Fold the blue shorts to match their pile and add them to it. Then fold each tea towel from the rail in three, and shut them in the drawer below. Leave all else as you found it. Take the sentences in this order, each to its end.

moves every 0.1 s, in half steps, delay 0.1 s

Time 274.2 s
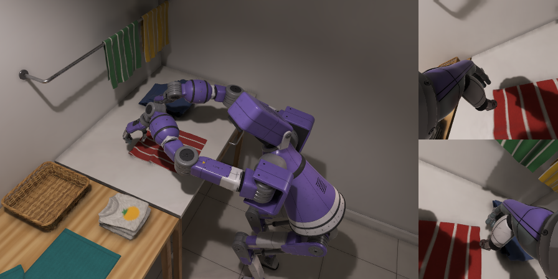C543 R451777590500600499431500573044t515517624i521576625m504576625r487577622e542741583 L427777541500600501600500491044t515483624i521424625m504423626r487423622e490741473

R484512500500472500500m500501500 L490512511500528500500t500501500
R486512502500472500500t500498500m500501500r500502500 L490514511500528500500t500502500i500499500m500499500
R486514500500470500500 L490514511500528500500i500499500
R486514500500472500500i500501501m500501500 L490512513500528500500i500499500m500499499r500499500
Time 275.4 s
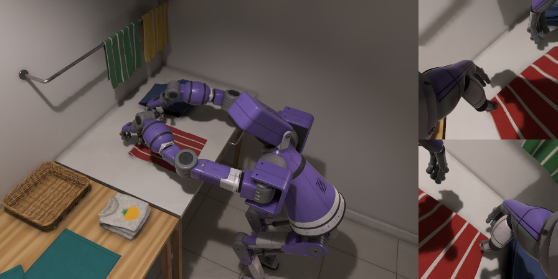C543 R443784590500600500405500530049t515515624i521579625m504579625r487580622e541746582 L423784547500600500583500444049t515485624i521421625m504421625r487421622e490746475

hold
hold
R500504500 L500504500
R498508500t501501500m500499500r500499500 L498508502t500499500
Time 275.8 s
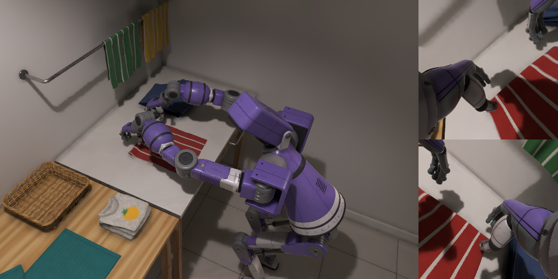C543 R443784590500600500405500530049t515515624i521579625m504579625r487580622e541746582 L423784547500600500583500444049t515485624i521421625m504421625r487421622e490747475

R498514502i500499500 L498514502498500500500
R498518502500500498500r500498500 L500516502498500498500r501501500
R498520502t500505500i500497500m500499500 L500520500t500495500i500502500m500502500
R496520501498500498500t500502500m500499500r500498500 L500520500t500498500r500502500
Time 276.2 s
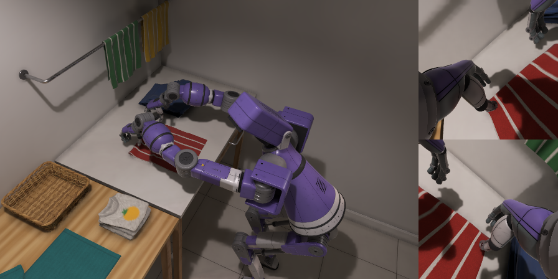C543 R443787590501600500405501530048t515516624i521578625m504578625r487578622e540748580 L423787547501600500583499444048t515485624i521421625m504421625r488421622e490748477

R495520503t500504500m500498500 L498520500498498498500t500496500i500502500
R496520501t500500501 L498520502t500492499i500505500m500503500r500502500
R496520501500500498500t500503500i500498500 L500520502t500499500i500501500m500501500
R498520502t499500500i500499500r500499500 L498518500t500502500m500501500
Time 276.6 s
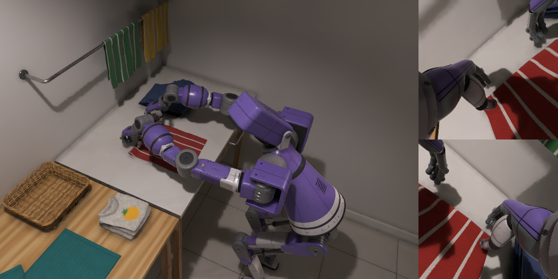C543 R442792590502600499405502530042t515519624i521576625m504576625r487577622e538749578 L422792547502600499583497445038t515478624i521426625m504424625r487423622e491750478

R498516502t500499500 L498514500500500498500i500499500
R498510502 L500510502
R498504500t500499500 L502506502
hold
